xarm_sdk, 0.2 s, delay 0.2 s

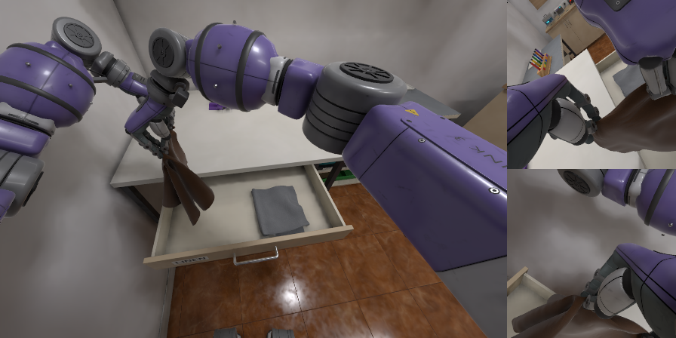R 466 231 1039, 0 0 -100, -21 98 0, 0, tips 14 39 123, 22 48 125, 3 48 126, -12 47 122. L 589 258 1038, 4 1 -100, -21 98 1, 0, tips 15 -51 120, 25 -55 125, 5 -36 118, -10 -43 55. Base. Head 0 49. Camera 159 0 1326, 66 0 -75, 0 -100 0
right.set_servo_cartesian([466.1, 230.8, 1038.8, -179.9, -0.2, -168.0])
right.set_gripper_position(0)
right.move_thumb(13.7, 39.0, 123.5)
right.move_index(21.6, 48.3, 125.0)
right.move_middle(3.3, 47.8, 125.6)
right.move_ring(-12.3, 47.1, 121.7)
left.set_servo_cartesian([589.3, 258.3, 1038.3, 179.7, 2.2, -167.7])
left.set_gripper_position(0)
left.move_thumb(15.0, -50.7, 120.0)
left.move_index(25.2, -54.7, 125.1)
left.move_middle(4.8, -35.8, 118.4)
left.move_ring(-9.9, -42.7, 55.4)
base.move(0.0, 0.0, 0.0)
head.move(0.1, 48.7)

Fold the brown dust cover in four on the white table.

right.set_servo_cartesian([466.0, 230.8, 1038.9, -179.9, -0.2, -168.0])
right.move_thumb(21.8, 81.6, 97.4)
right.move_index(17.2, 21.1, 108.9)
right.move_middle(5.3, 33.7, 116.8)
right.move_ring(-12.0, 47.3, 121.5)
left.set_servo_cartesian([589.3, 258.2, 1038.3, 179.7, 2.1, -167.7])
left.move_thumb(21.4, -80.9, 99.4)
left.move_index(18.6, -33.4, 114.5)
left.move_middle(3.7, -27.9, 112.9)
left.move_ring(-9.9, -42.8, 55.3)
base.move(14.9, -10.5, 0.2)
